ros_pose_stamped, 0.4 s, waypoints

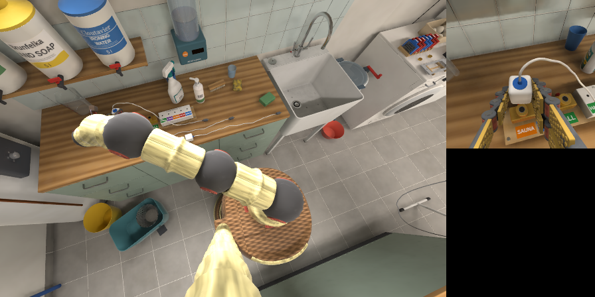R 635 646 189, 77 -6 -63, -8 -100 0, 37. Camera 33 191 977, 35 -8 -93, -20 -98 1
pose: {position: {x: 0.6349, y: 0.6463, z: 0.1892}, orientation: {x: 0.902, y: -0.036, z: 0.430, w: 0.014}}
gripper: {position: 0.0367}

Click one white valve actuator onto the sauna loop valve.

pose: {position: {x: 0.6359, y: 0.6465, z: 0.1545}, orientation: {x: 0.901, y: -0.033, z: 0.432, w: 0.014}}
gripper: {position: 0.0000}
